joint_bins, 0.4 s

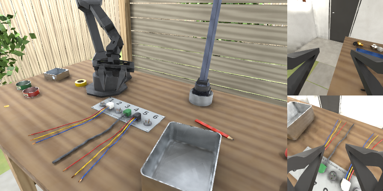R joints 60 -28 148 119 -34 81, 290 -271 986, 71 26 -65, 38 -92 5, 44. L joints -91 -33 161 79 77 57, 253 610 1021, 96 8 -29, 9 -99 4, 66. Camera 793 104 1273, -80 -39 -46, -43 90 -1

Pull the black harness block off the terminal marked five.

164 166 95 165 77 165 170 128 128 128 128 128 128 255
